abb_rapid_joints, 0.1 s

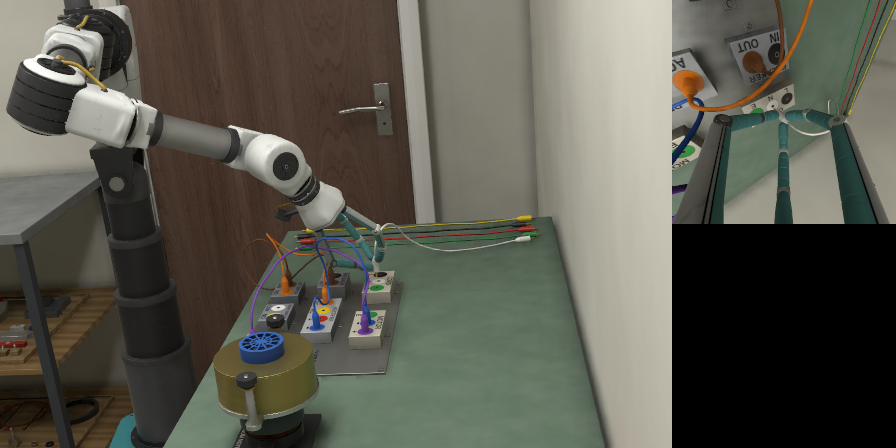R joints 72 88 -100 118 80 -27 -7, 527 -390 75, 49 37 -78, 63 47 62, 10, tips 0 -15 200, 9 3 198, -8 4 198. Torso joints 457. Base. Camera 516 -1955 664, -3 95 -31, 99 0 -11
MoveAbsJ [71.5,87.9,-99.7,117.9,79.6,-27.4,-7.0], vmax, fine, tool0;
g_MoveTo 9.9;
Set_thumb [0.0,-15.3,199.9];
Set_index [9.5,3.0,198.2];
Set_middle [-8.1,3.6,197.6];
Set_torso [456.7];
Set_base [0.0,0.0,0.0];

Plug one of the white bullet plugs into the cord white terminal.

MoveAbsJ [71.3,87.3,-99.8,116.6,82.9,-26.7,-9.6], vmax, fine, tool0;
g_MoveTo 0.0;
Set_index [-0.2,2.1,194.5];
Set_middle [1.3,2.3,194.6];
Set_base [-0.2,0.1,0.0];
